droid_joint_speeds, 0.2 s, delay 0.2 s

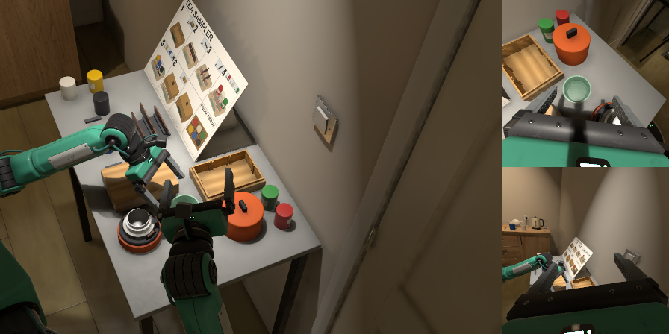R joints 46 42 0 139 -108 70 -2, 486 -192 481, 70 71 -7, 68 -64 36, 110. L joints 37 20 -32 108 -124 86 -17, 598 40 115, 26 -60 -76, -92 -40 0, 108. Torso joints 628. Camera 2 -720 1418, 48 41 -78, 72 -69 9

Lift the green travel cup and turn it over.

[0.00, 0.00, 0.00, 0.00, 0.00, 0.00, 0.00, 0.00, -0.03, 0.00, -0.03, -0.06, -0.03, -0.05, -0.01, 0.02, 0.000]
